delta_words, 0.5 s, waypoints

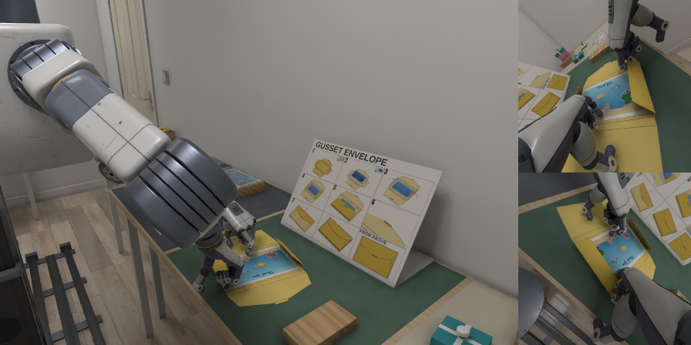R -117 527 668, -24 94 -23, 68 33 65, 37, tips 15 11 114, 14 83 114, 6 44 75, -9 40 66, -21 39 60. L -69 541 856, 4 100 -3, -74 5 67, 37, tips 14 -11 113, 15 -83 114, 6 -44 74, -10 -40 66, -21 -39 60. Base. Camera 547, -1 34 94, 100 2 0

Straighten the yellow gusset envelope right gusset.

R left 1 near 1 tipaway 0t500500500i501500500m500500500r500500500l500500500 L left 4 down 10 away 1 tipaway 1 tipleft 1 close 1t500500500i500501503m500500500r500500500l500500501
